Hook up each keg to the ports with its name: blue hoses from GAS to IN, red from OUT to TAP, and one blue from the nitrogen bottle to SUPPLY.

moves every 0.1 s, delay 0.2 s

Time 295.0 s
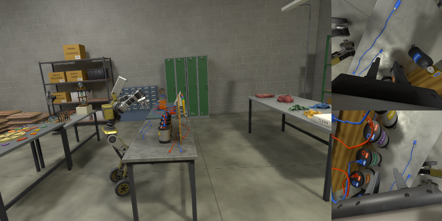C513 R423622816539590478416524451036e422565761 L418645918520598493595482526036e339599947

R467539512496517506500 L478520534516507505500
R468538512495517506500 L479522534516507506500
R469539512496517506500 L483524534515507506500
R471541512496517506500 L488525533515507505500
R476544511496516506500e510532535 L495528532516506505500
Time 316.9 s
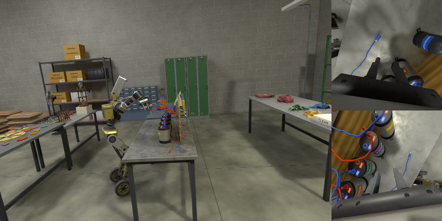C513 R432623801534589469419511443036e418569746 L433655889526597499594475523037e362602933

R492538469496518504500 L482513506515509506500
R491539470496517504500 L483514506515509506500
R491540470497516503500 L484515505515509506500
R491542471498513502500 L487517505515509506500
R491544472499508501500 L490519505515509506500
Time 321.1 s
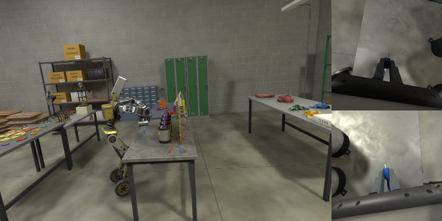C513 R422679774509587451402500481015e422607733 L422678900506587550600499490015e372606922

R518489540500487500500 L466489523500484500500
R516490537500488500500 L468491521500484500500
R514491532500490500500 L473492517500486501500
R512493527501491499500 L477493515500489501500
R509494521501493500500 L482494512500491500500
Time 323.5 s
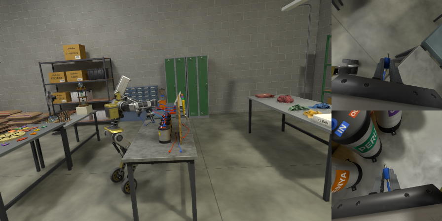C513 R447669841536586465431500428015e458601800 L379669938471587540581500559015e333600950

R500500498 L501499499
hold
hold
hold
R499496505501499500500e499492505 L496495502499499498500
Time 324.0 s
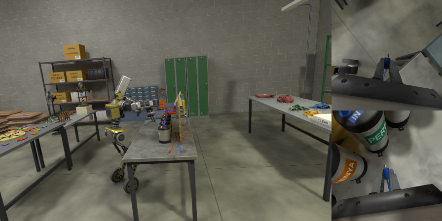C513 R447669844537586466433500426015e459601801 L377669940470587540579500561015e333600950

R498492511502498499500e498485510 L491490504497498496500
R497488516503497499500e497487513 L486484507495498493500
R497485521503496499500 L484479509494497492500
R496481526504495498500 L491470509492496490500
R496478531505494497500 L502465507491496488500
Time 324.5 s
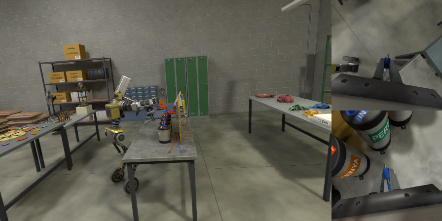C513 R446665850539587471436503423015e458596806 L373663942476591535577497563015e320597953

R495475535506493497500 L523470500490495487500
R495473538507492498500 L543480492489495486500
R497472540507492498500 L553489487489495486500
R500471540507492497500 L555493485490494485500
R506471540507492497500 L555495485490494485500e525503496
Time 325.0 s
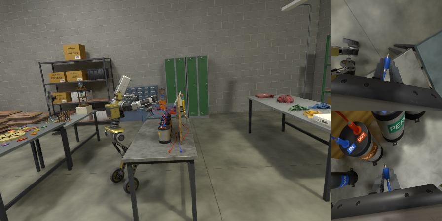C513 R444651868546588485446514417015e454589817 L384649942497599516570491571015e318595953

R512472538507492497500 L556496484489495485500e525505495
R521474535507492497500 L556496484489495485500e525507494
R529477531507492497500 L556496484490495485500
R536481525507493497500 L556495485490494485500
R541485519507493497500 L556495485490494485500
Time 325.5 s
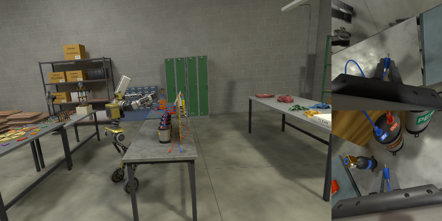C513 R448637888551586502459526413015e452584822 L412646935521598499560488579015e330597950

R545489514507492497500 L556495485490495484500
R547492510507492497500 L555495485489495484500
R547494508507492497500 L555495485489494485500
R547495507507492497500 L556494486490494485500
R547496505507492497500 L556493486490494485500
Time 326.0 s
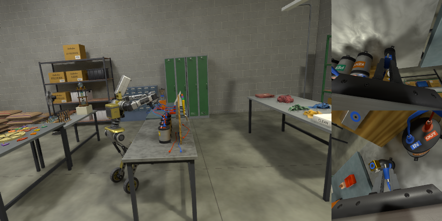C513 R474629899554581522475541412015e454586814 L446643927551584483547490588015e348605943

R546497503507493497500 L554492487490494485500
R541499501506493497500 L551492489490495486500
R536500500506494497500 L548491490491495487500
R530501499505495498500 L541491492493496489500
R525502498504496498500 L533492494494497490500
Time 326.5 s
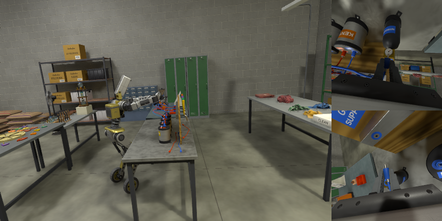C513 R496628901553575538489551415015e457591809 L472639921572565475536496593015e361610932

R518501498503497499500 L524494497496497493500
R512501498502498499500 L516496499498498496500
R506500499 L508496499499499497500
L503499499
hold
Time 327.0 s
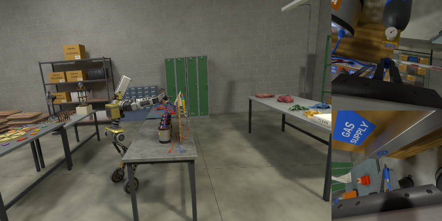C513 R509628901552571547496557418015e458595806 L489635919582551474531500595015e373611916

hold
hold
hold
R500500501
R499500501
hold
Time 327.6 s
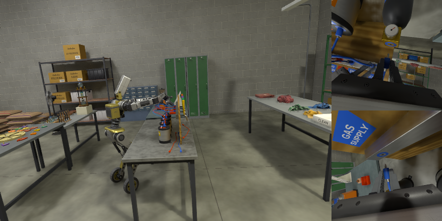C513 R509629900552571547497557418015e458595806 L490634918583549474530500595015e374611915

hold
hold
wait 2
R501499500 L499501500
R505496497 L495504501
R508493494 L491508503
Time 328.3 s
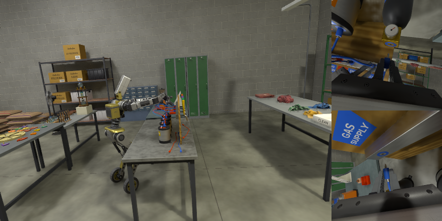C513 R509629901552571547497557418015e458595806 L489634918583550474530500595015e374611916

R509494494 L492509502499500501500
R509496496 L495509500
R508498498 L498507499
R507500500 L500506501
R505500500 L500506501
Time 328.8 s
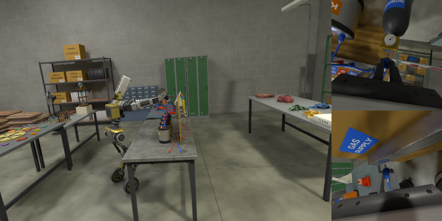C513 R514626898552571547496557418015e458594806 L486639919582550474530501595015e370614921

R505500500 L500506500
R506500499 L500506500501500501500
R508500499 L500510500
R511501498500501499500 L499514501501500503500
R513501497500502498500 L499516501
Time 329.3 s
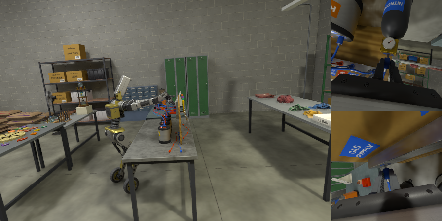C513 R516626898552571548497557418015e458595807 L486640919583550474530500595015e370616921

R511500497 L500513500
hold
hold
hold
R502502501500500500500 L502502501500500500500
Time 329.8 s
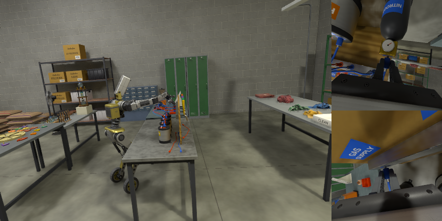C513 R517626898552571547497557418015e457595808 L486642919583549474530500595015e370616920

hold
hold
hold
R501501500 L501501500500500500500
hold
hold
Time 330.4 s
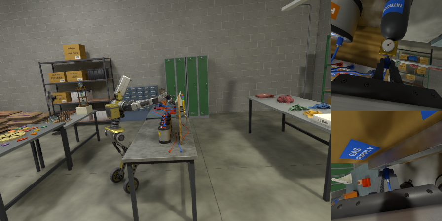C513 R517626898551571548497557418015e457595808 L486642919583549474530500595015e370617921

hold
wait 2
L500500500
hold
hold
R500501500500500500510 L500500500500500500510
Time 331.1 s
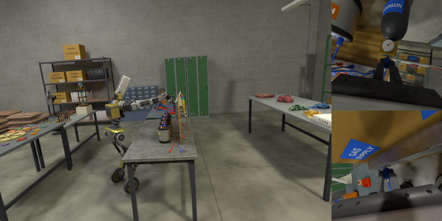C513 R517626898552571547497557418015e457595808 L486642919583549474530500595015e370617922

R500501500500500500508 L500500500500500500508
hold
hold
L500500500500500501500
R500500500500501499500 L501501500500500502500
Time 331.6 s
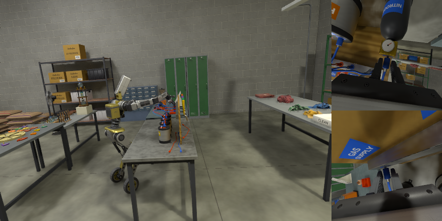C513 R517626898552571547497557418023e457595808 L486642919583549474530500595023e369617922

R496501500 L502497499500500502500
R488501501 L502488498
R484502502 L502484498500500499500
R486501503 L501486499
R490501503500500501500 L501490500
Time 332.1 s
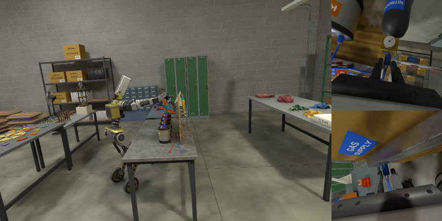C513 R513627899553571547497557418023e458595806 L487638919582551474530500595023e371614920

hold
hold
R500500500500499500486 L500500500500500500486
hold
hold
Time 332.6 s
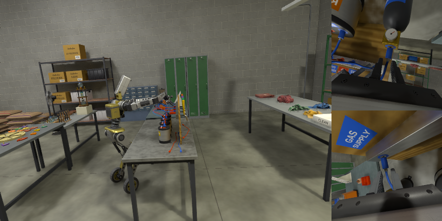C513 R510627899552571547496557418022e458595806 L487635919582550474530500595023e371612920

hold
hold
R504501499500501500500 L500505500
R509501498500501499500 L500510500500500501500
R511501497500501498500 L499514501501500503500
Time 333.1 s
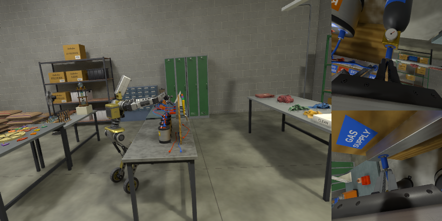C513 R510627899552571547497557418008e458595806 L487635919582550474530500595008e371612920

R515501495500502498500 L499519501501500505500
R517502494500502498500 L500523501501500505500
R519504494 L501525501501500505500
R522505494499503498500 L502529501501500506500
R524505493499504497500 L502532501501500507500
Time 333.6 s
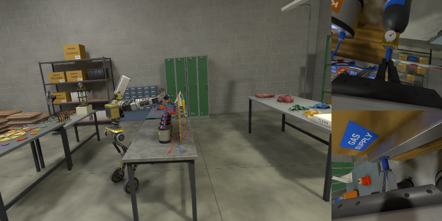C513 R511626899553570548498558418008e458595806 L486636919582551475530499595008e371612919

R528506492 L501536501502500508500
R531506491500505496500 L501540501502500509500
R532507491 L502541501
L503541500501501509500
hold
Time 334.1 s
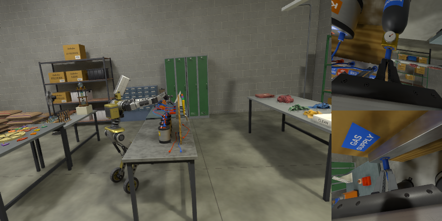C513 R511625899554569548498558418008e458595806 L486636919582551475529499596008e372612918

hold
hold
R529508493499504497500 L503537500501500508500
R526507494499504498500 L503534499
R529507493499504497500 L502537500
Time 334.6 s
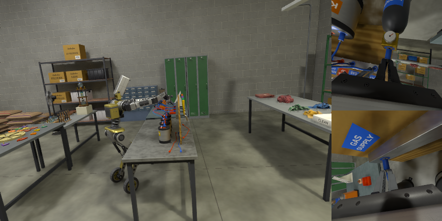C513 R511625899553570548498558418008e458595806 L486636919582551475530499595008e372612918

R531507492 L502539500501500509500
R529508491 L502533502501500508500
R527509492500504497500 L503530502
R529509491 L502532503
R532509490499505496500 L501536503501500508500
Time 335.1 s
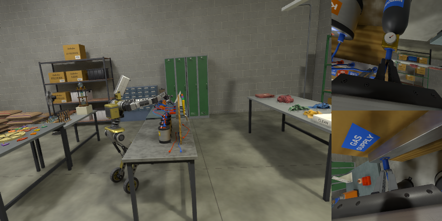C513 R511625899553570548498558418009e458595806 L486637919582552475530499595009e373612917

L501537502
R533508491
hold
hold
hold
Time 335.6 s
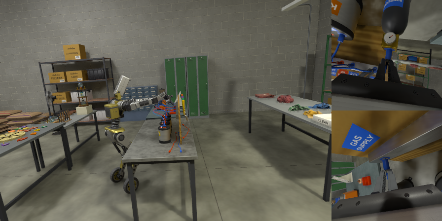C513 R511625899553570548498558418008e458595806 L486637919582551475530498595009e373612917

R523508495499503498500 L502525501499500506500
R514508499500502500500 L503514500498500503500
R510508500500502500500 L503508499498500501500
R507506500499501499503 L503505499499500501503
R507504499499501499503 L502504500500500501503
R506503499500501499495 L502504499500500502495
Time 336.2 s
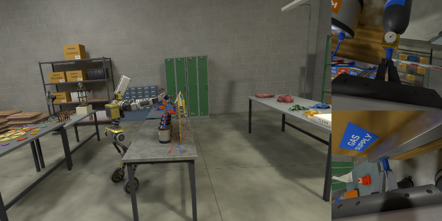C513 R511626899551571548497558418009e458595806 L487637919583549474530500595010e371614920

R506501498
L500504499500500501497
R506501498500501499497 L500504500
R506501498
hold
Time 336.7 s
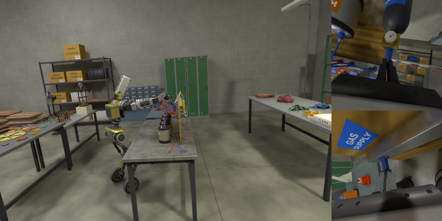C513 R511627899551571548497558418006e458595806 L487637919583550474530500595005e371613920

hold
R504501499 L500502499500500500508
R502501499500501500508 L500499499
R501501500
hold
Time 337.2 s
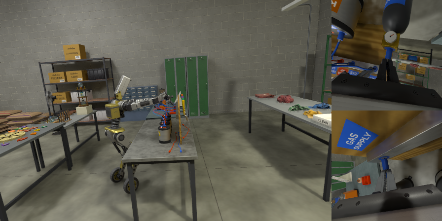C513 R511627899551571548497558418005e458595806 L487637919583550474530500595006e371613920

R503501499 L500501500
R504501499500500499500 L500502500
hold
L500502500
hold
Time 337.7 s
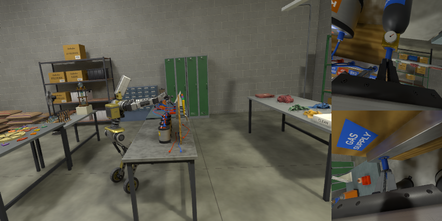C513 R511627899551571548497558418005e458595806 L487637919583550474530500595006e371613920

L500502500500500501500
hold
R505501498499501499500
R508501497499502498500
R512501496500502497500
R516501494500502497500
R520501492500503497500
R522501492500504496500
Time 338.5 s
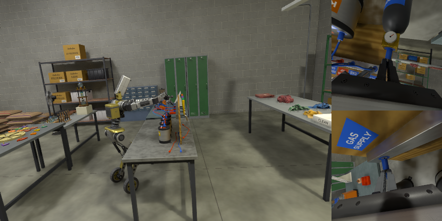C513 R512627899552571548498557418005e458595806 L487637919583550474530500595006e371613920

R523502491 L501502500
R526502490500505496500
R528502490500505495500
R529502489
R531502488
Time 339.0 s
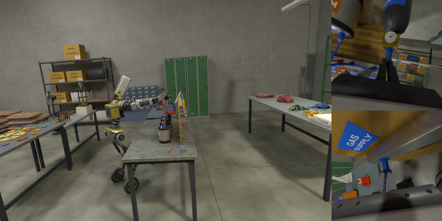C513 R512627899552570548498557418005e458596806 L487637919583550474530500595006e371613920

R531502488500506495500
hold
hold
R520502492500504497500
R510502496500503499500
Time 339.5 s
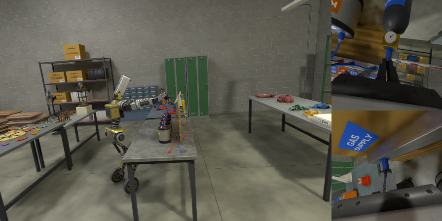C513 R512627899552570548498557418005e458596806 L487637919583550474530500595006e371613920

R504502499500502500500
R499501500500501501500
R499501500500500501500
hold
R500501499
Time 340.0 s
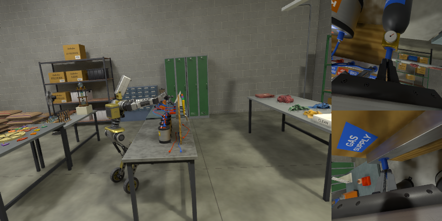C513 R512627899552571548496558418005e458595806 L487637919583550474530500595006e371613920

R501501499
hold
hold
R501501500
L500500500500500500500
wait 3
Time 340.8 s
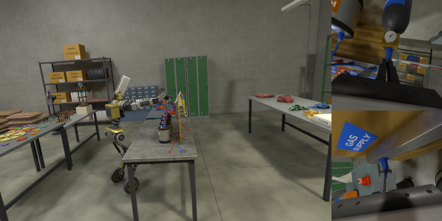C513 R512627899551571548496558418005e458595806 L487637919583550474530500595006e371613920

R501500500500500499531 L500500500500500500531
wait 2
R500500500
R499498500 L498500501
R498495499 L493499502
R497491499 L486498505
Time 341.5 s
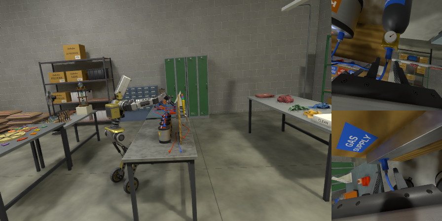C513 R512627899552571548497558418036e458595806 L487637919583550474530500595037e370614921

R496487499 L479495508
R495483498 L472493511499500501500
R494478497 L464491513
R494474497 L458490515
R492471496 L454491518501501501500
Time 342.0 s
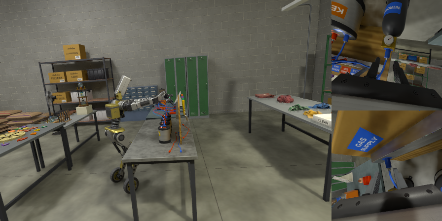C513 R510620898552571548497558418036e457592805 L476634923582550474530500596037e356614936

R491468496 L452492519503502503500
R489465495 L451493519505504507500
R485467493 L452494519508506512500
R478474489 L454495518510507514500
R472484485 L455497517510508514500
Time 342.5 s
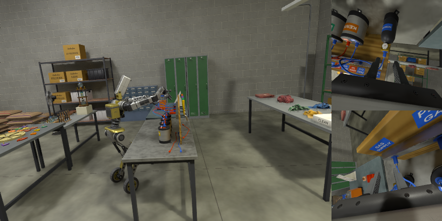C513 R505603896552571548497558418036e456585803 L450630932577558474533497594037e335610949

R468496484499501501500 L455501515510508515500
R467505483497501502500 L454505512510507515500
R467510483494502504500 L454511508510507515500
R468511483491503506500 L455517504510508515500
R470512484490503507500e497491499 L456522501510508515500
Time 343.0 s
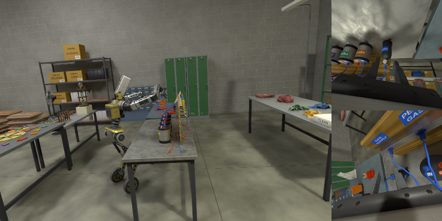C513 R491598888552572546496556417036e455583795 L427630939558579478545491589037e325604952

R471512484489503508500 L457524499510507514500
R471511484489503508500 L458524498510507514500
R471511484488503508500 L458524498511507515500
R472511484488503508500 L458524498510507515500
R472510484489504507500 L458523499510507514500
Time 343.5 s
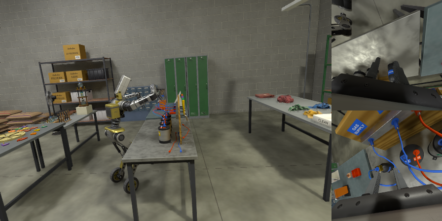C513 R474604878544585529485538409036e454580794 L402642939532594488559490580037e314602954

R471510485489504507500 L458523499510507514500e488497500
R473509485490503507500e497493505 L458523498510506515500
R476508486491502507500e496490502 L460522498510506514500
R479506488492502506500e495488502 L463519499509506513500
R482506490493502505500e494487502 L468517500507505511500
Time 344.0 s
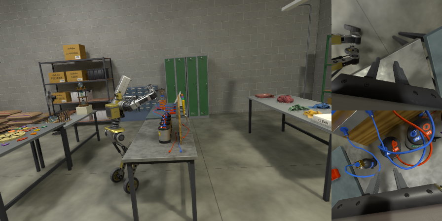C513 R458610869534594507475516404036e453577797 L379655938504600505572494570037e307602954

R485505492494502504500e494489501 L474514499506504509500
R488504493495502503500e495491501 L480510499505503507500
R492503495497501502500e497494501 L486507500503502505500
R496501498 L493504500
hold
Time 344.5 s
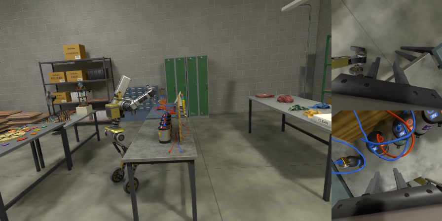C513 R449613863525596493471501404036e450570797 L362664937485597520578500562037e303604954

hold
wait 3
R501500500 L501500500
hold
hold
hold
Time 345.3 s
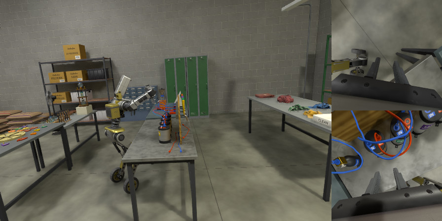C513 R448613863525597493471500404036e450570797 L361664937484597520579500562037e303604954

B499500502
B493500508
B485500519
R498499500500500500500 L498499500 B476499531
B467499542
R499500500 B459498551
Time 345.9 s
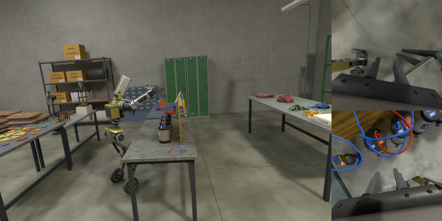C513 R445613864525597493473500404036e449570798 L356665936483597519577501564037e298604951

B453498559
B449497565
R500500500 B445496571
R500500500 B442496575
B440496576
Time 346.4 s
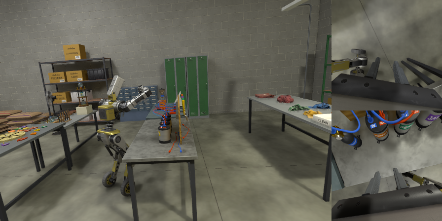C513 R420613868526597498493500400036e437570805 L318664920480597515562500578037e258604923

L499500500 B440496576
R500500500 B441495575
B444496572
L501500500500500501500 B448497566
L501500500 B454497560
